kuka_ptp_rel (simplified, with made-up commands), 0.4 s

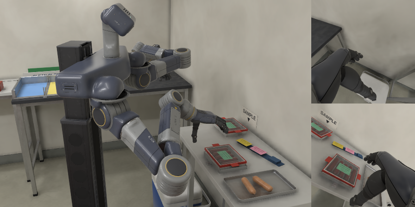R joints 32 68 -77 130 32 -88 61, 414 -14 161, 24 15 -96, 88 38 28, 96, tips 15 -15 121, 21 109 123, 4 109 124, -12 110 120, -28 107 100. L joints 53 99 86 92 -61 -110 -57, 164 625 201, 45 -30 -84, -37 -92 13, 96, tips 15 12 123, 21 -106 124, 4 -106 125, -13 -107 122, -28 -104 102. Torso joints 521. Base. Camera 361 -1078 694, -14 92 -36, 99 14 -1

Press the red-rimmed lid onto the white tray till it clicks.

R: PTP_REL {A1 0.65, A2 -0.18, A3 0.15, A4 1.14, A5 -0.21, A6 -0.29, A7 0.15}
